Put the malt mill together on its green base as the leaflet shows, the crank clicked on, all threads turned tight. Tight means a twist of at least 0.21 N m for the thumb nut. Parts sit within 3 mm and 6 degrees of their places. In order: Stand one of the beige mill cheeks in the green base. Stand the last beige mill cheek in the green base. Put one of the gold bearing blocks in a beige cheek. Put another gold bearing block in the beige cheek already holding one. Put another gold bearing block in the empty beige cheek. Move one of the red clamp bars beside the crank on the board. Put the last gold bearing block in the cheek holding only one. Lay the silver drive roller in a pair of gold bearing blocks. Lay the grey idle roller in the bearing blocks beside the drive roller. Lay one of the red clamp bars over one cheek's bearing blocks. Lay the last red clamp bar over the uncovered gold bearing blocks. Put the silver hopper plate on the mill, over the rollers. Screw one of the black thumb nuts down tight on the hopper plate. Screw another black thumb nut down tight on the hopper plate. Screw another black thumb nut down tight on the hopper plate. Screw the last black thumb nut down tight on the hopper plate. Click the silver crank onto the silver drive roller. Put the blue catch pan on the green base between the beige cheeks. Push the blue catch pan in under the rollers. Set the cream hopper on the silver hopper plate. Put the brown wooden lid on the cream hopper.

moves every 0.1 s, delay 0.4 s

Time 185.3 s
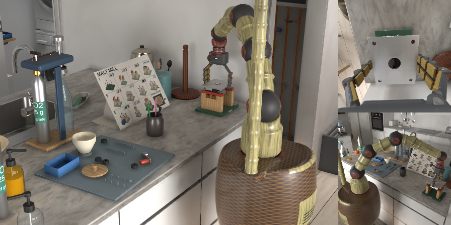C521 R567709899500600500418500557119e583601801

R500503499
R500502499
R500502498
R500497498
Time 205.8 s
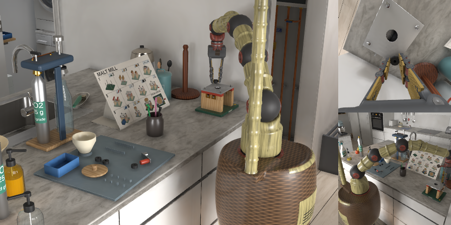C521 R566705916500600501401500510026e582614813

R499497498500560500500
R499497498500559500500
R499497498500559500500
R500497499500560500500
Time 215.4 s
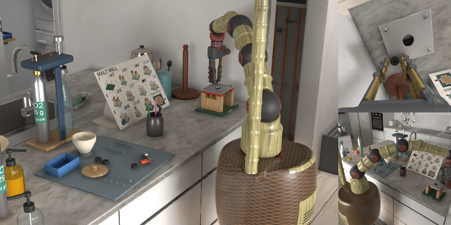C521 R566705916500600500432500426035e582614814

R500498498501440500500
R500498498500440500500
R500498498500440500485
R500498499500440501500
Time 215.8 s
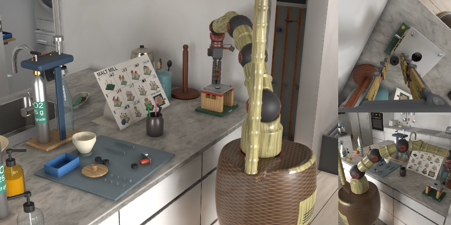C521 R566705916500600500515500401035e582614814

R500498498500444501500
R501498498500465500500
R501498497501487500500
hold
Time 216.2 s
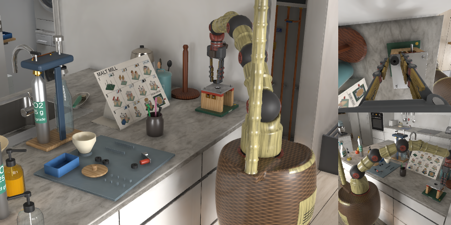C521 R566705916500600500586499449035e582615814

hold
R501498498499525500500
R501498498499550500492
R501498498500560500500
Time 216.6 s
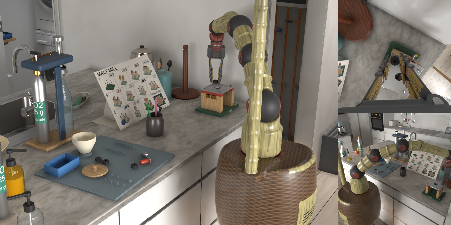C521 R566705916500600500599500489027e582614814

R500498497500560499500
R500498497500560499500
R500498497500560500500
R500498497500560500500
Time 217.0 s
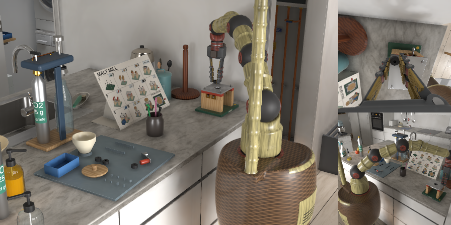C521 R566705916500600500584500446026e582614814

R500498497500560500500
R500498497500560500500
R500498498500560500500
R500498498500560500500
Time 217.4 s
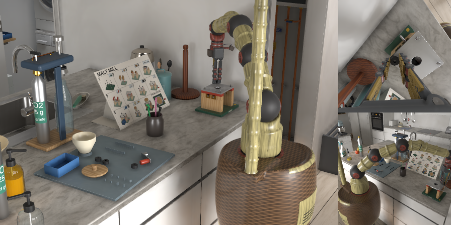C521 R566705916500600500511500401026e582614813

R500498498500560500500
R500498498500560500500
R500498498500560500500
R500498498500560500500
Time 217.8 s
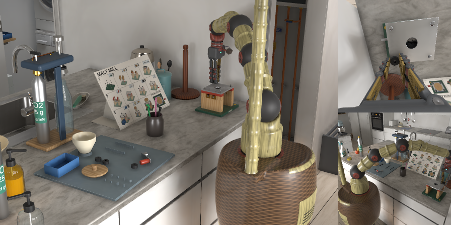C521 R566705916500600500430500429026e582614813

R500498498500560500500
R500498498500560500500
R500498498500560500500
R500498498500560500500
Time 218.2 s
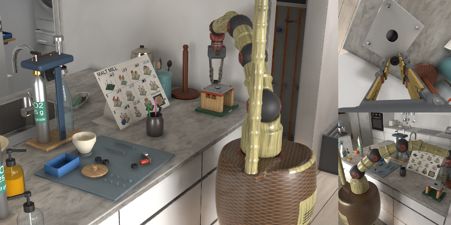C521 R566705916500600500400500509026e582614813

R500498498500560500500
R500498498499560500500
R500498498499560500500
R500498498500560500500
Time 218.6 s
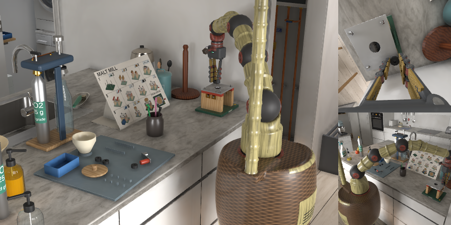C521 R566705916500600501444500583026e582614813

R500498498500560500500
R501498498499560500500
R501498498499556500510
R501498498500536500509
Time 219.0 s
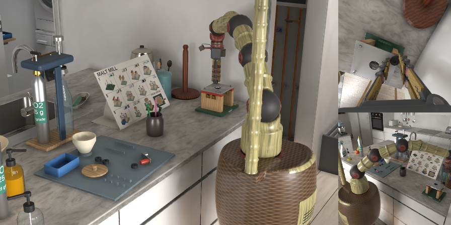C521 R566705916500600500529500596026e582614813

R501498498500514500500
hold
hold
hold
